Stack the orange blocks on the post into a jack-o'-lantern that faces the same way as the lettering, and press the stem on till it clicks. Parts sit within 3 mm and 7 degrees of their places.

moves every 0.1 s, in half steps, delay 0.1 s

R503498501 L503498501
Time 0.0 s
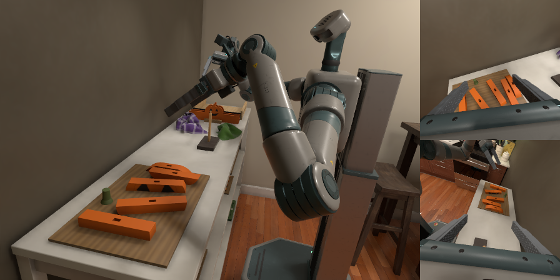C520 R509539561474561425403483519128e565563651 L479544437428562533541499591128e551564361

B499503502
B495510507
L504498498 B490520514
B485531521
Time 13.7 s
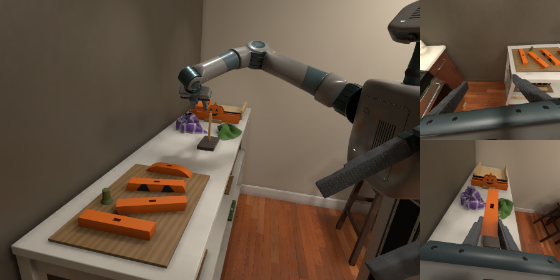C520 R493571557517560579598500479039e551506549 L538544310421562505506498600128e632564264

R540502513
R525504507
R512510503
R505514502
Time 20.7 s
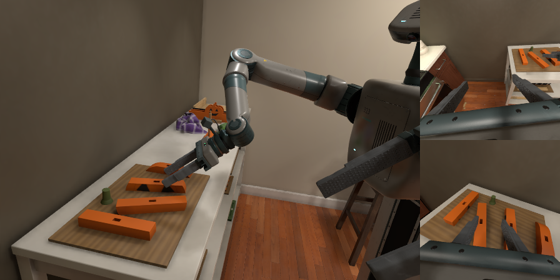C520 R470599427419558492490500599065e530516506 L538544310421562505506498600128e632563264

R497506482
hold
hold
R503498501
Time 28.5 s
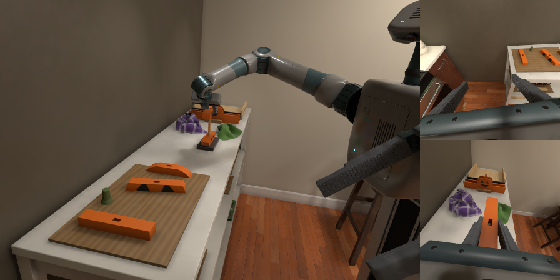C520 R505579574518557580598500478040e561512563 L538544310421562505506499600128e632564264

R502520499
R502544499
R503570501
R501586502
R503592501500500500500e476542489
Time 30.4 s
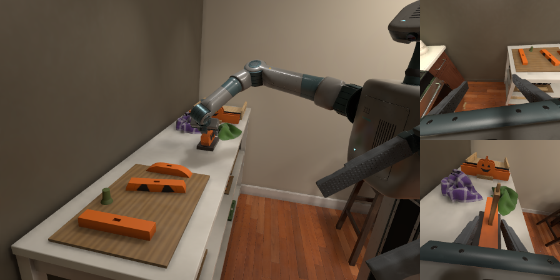C520 R505608574518557580598500478062e555527561 L538544310421562505506498600128e632564264

R484452431
R480442413e464470450
R473438396498494501500e460464441
R470440389496486500500
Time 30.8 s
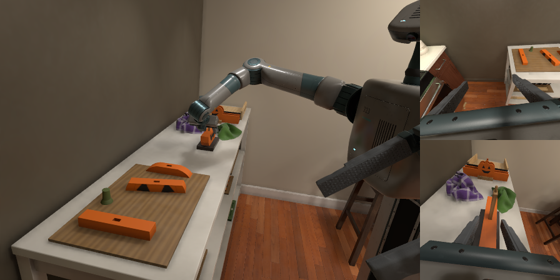C520 R503601565518557580598500478062e551524556 L538544310421562505506499600128e632564264

R464450383494478500500
R460458380494470500500
R459464378494466500500
R459466378492464501500
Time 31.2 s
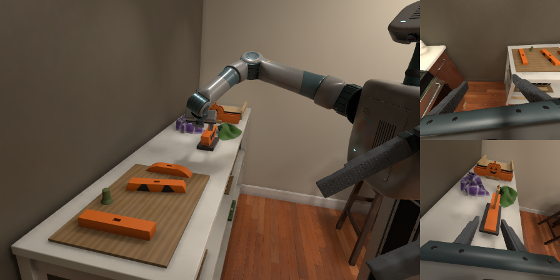C520 R497592544508559580599500490062e546518546 L538544310421562505506498600128e632564264

R459466376491464499500e470470434
R459466376491466499500e471470432
R456466375491466499500e472470429
R458466375491464499500e476462423
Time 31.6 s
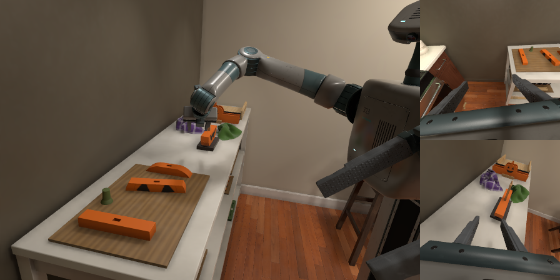C520 R490586522491563577599500511062e541512535 L538544310421562505506498600128e632564264

R458466375491464499500e483450418
R459466376491464499500e485454419
R460472374490464498500e485470424
R457478373492462497500e484482426
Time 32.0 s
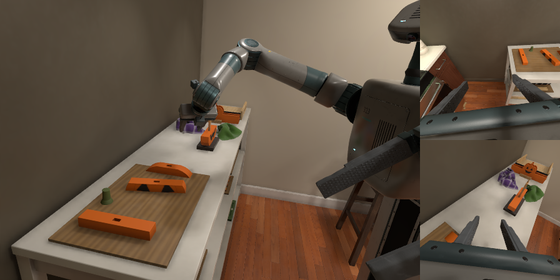C520 R482581500476566571595500532062e538505522 L538544310421562505506498600128e632564264

R459488372492462497500e481494425
R456494371496462500500
R458504370501462502500
R459514372504462505500
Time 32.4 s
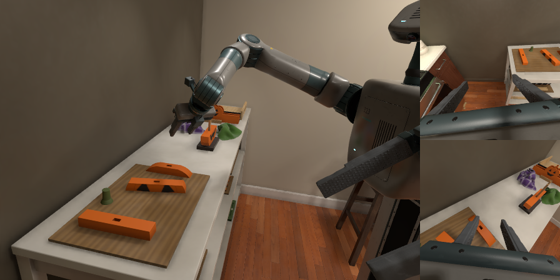C520 R475578478463570561585500552062e535502509 L538544310421562505506498600128e632563264

R460524374505462507500
R459532376506464508500
R459536376506464508500
R459538376506464508503e489534407
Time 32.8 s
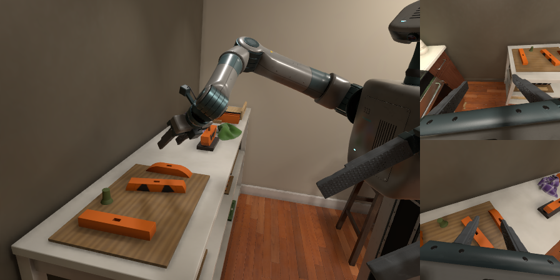C520 R468582455448567554572500570062e532506493 L538544310421562505506498600128e632563264

R460538376506462508500
R460538376504462509500
R462540375504462509500
R460538376504464509500
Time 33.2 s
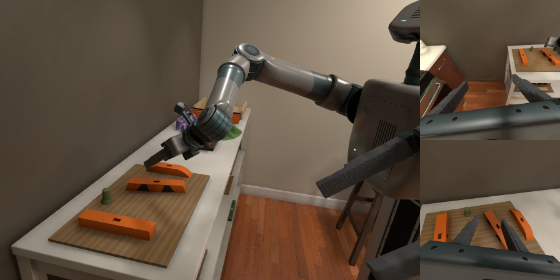C520 R460589433435562544555500583065e530512478 L538544310421562505506498600128e632563264

R462538375504464509500
R461536377502464510500e506550422
R467534390502466510500e508544431
R471528406499470509500e507542445
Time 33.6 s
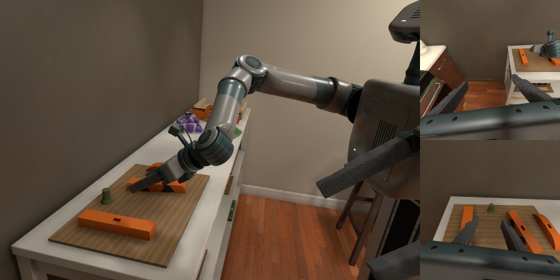C520 R454596411424558530537499593065e531521464 L538544310421562505506498600128e632563264

R479520431501478508500e504546468
R486512452500484504500e499548481
R494506474e498536494
R497502493499496503500
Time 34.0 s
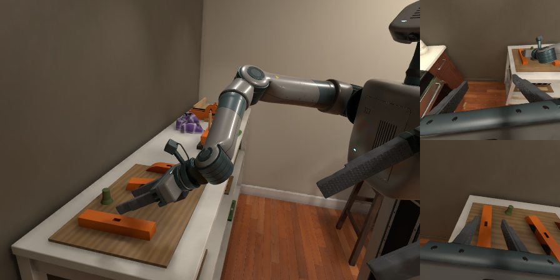C520 R450600396418554519523500597065e532528456 L538544310421562505506498600128e632563264

hold
hold
hold
R491514504
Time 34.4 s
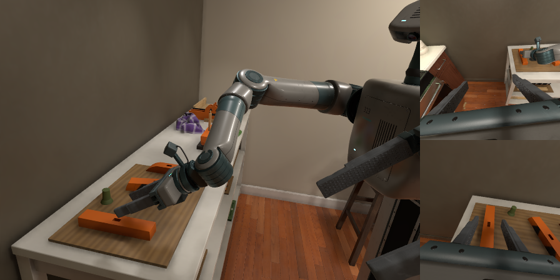C520 R449601395418554518521500598065e531530457 L538544310421562505506498600128e632563264

R481532506
R471548508
R469552509500498500500
R472552510
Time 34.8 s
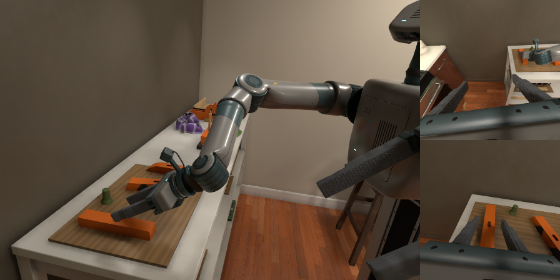C520 R446605395418554518521500598065e531534456 L538544310421562505506498600128e632563264

R475548508
R479544507
R483536505
R491524504
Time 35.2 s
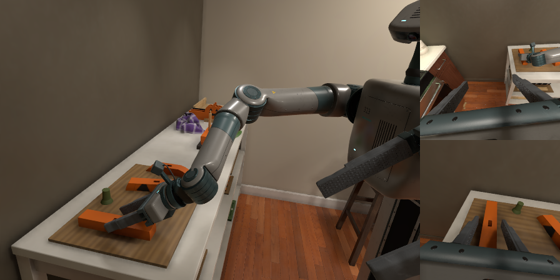C520 R441614396418554518521500598065e532542454 L538544310421562505506498600128e632563264

hold
hold
R502496504500500500464
hold
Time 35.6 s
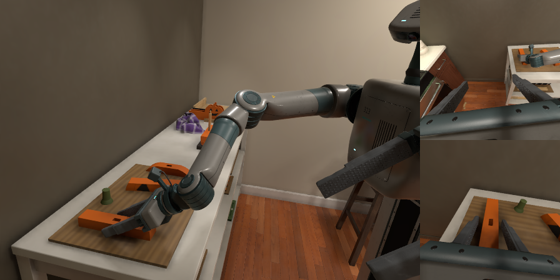C520 R439618396417554517521500598065e532545453 L538544310421562505506498600128e632563264

hold
R503498501
hold
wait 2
R503472501
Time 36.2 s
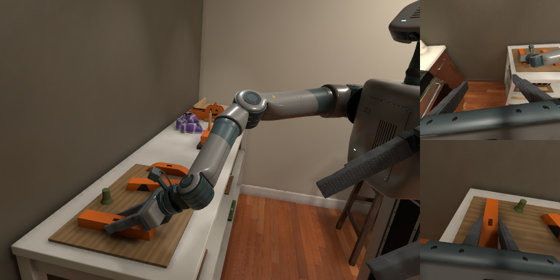C520 R439618397418554517521500598040e532545453 L538544310421562505506498600128e632563264

R504444505
R507414521498504501500
R515406541498510501500e491430530
R526418578500520500500e491430545
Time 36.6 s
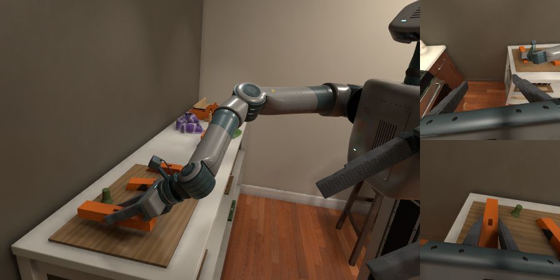C520 R440611397418554518521500598040e531540455 L538545310421562506506498600128e632563264

R539438607500528500500e491436556
R546458630500534500500
R550464639500536500500
R551466641501536497500
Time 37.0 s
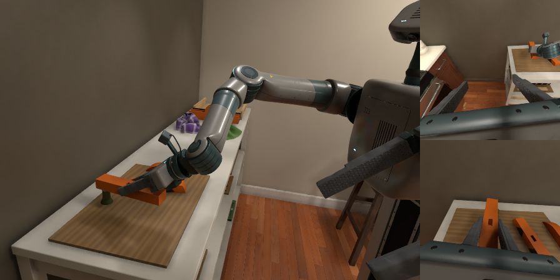C520 R446598416421553530536501593040e529528466 L538544310421562506506498600128e632563264

R551466641501536497500
R551468641502538499500
R551468641500538500500e502470571
R553468640500538500500e504470572
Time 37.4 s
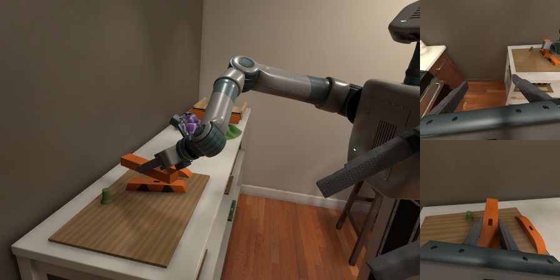C520 R454593440429554546555501584040e528521480 L538544310421562506506498600128e632563264

R553466640500536500500e508468575
R555466640502536499500
R555468640502538499500
R555468640502538499500
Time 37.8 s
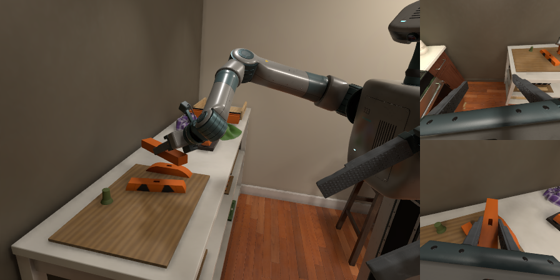C520 R462587463440554559571501571040e529515494 L538544310421562506506498600128e632564264

R555468640500538500500
R555468640500536500500e522478582
R554466638500536500500
R556466637501538497500
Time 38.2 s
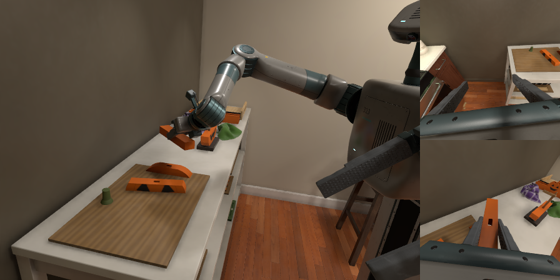C520 R471582487454554570584501554040e532512509 L538544310421562506506498600128e632564264

R556468637501538497500e533464568
R556468637500538500500e537460567
R556468637500536500500e540466570
R557466634500536500500e541482576
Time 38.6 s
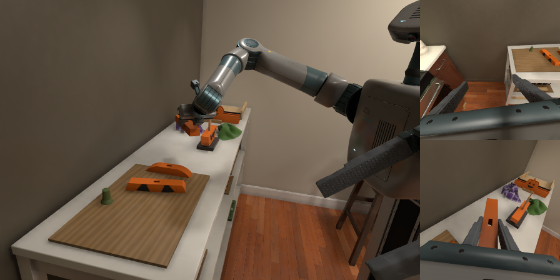C520 R480577510470554579594500535040e538506523 L538544310421562506506498600128e632564264

R557468634500536500500e542490578
R556470633500536500500e543494577
R557476634502536499500e545500575
R556480633502536499500e546504572
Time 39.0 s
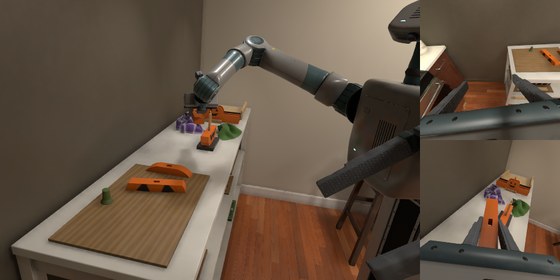C520 R489571533488555583599500514040e545503537 L538544310421562506506498600128e632564264

R559486634502536499500e545510570
R558490632500534500500e547512569
R556498628500534500500e544516564
R550502618500530500500e540516555
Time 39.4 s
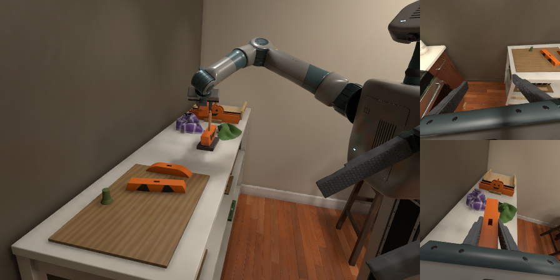C520 R498569556506555584600500493040e554503551 L538544310421562506506498600128e632564264

R542506599502526499500
R531514574502516499500
R523520549
R514518527501502502500
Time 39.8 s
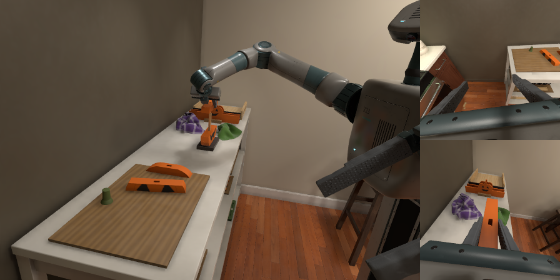C520 R504571573518554582598499479040e560506560 L538544310421562505506498600128e632564264

hold
hold
hold
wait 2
R502498499
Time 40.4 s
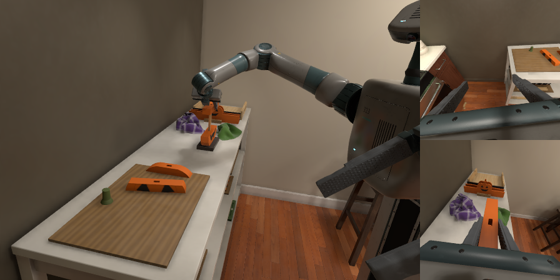C520 R505573575518554582598500479040e562508562 L538544310421562505506499600128e632564264

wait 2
R502500499
R501504497
R501508497501502497500
R501512497
R502512499
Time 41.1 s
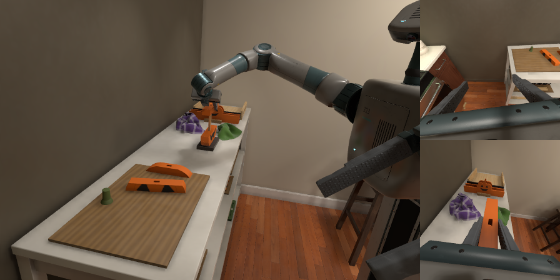C520 R505574574519554582598499478040e561508561 L538544310421562505506499600128e632564264

R503512501
R503510501
R503510501
R503510501
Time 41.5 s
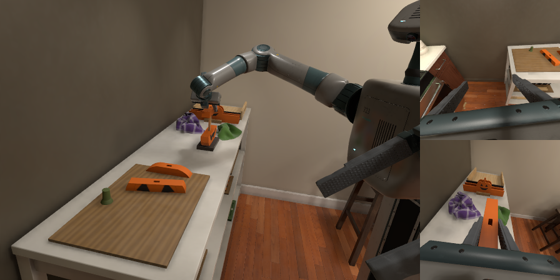C520 R505577574519554582597499478040e560510561 L538544310421562505506499600128e632564264

R502512499
hold
R503506501
R503500501
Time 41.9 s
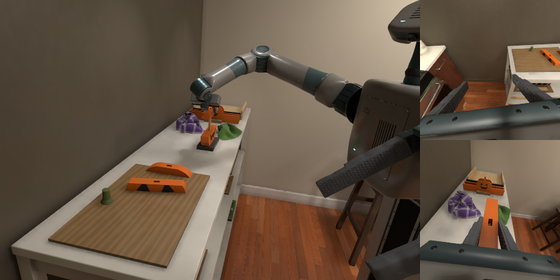C520 R505579574519554582597499478040e559511561 L538544310421562505506498600128e632564264

hold
hold
R503520501
R502544499
R503572501
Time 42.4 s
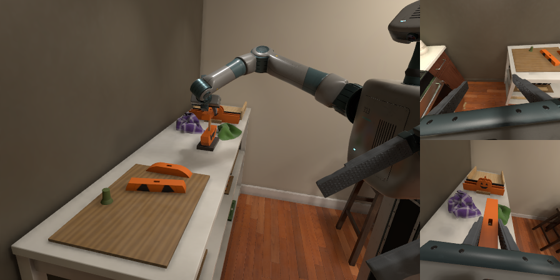C520 R505581574519554582597499478040e559511561 L538544310421562505506498600128e632564264

R502584499
R503580501e482538493
R502566499e483530490
R502546499e488520492
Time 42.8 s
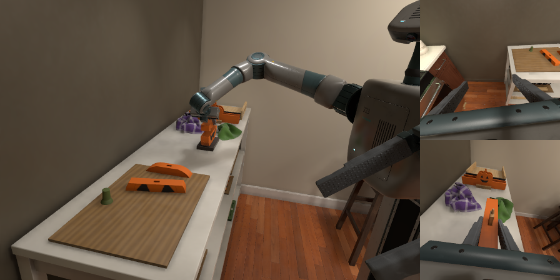C520 R505595574520553582597499478040e556518560 L538544310421562505506499600128e632564264

R502530499
R502516499
R503506501498500501522
hold
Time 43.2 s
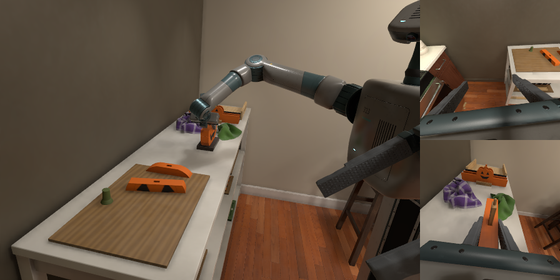C520 R505600574519553582597499478040e555521559 L538544310421562505506499600128e632564264

hold
hold
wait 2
R496484480
R490468456
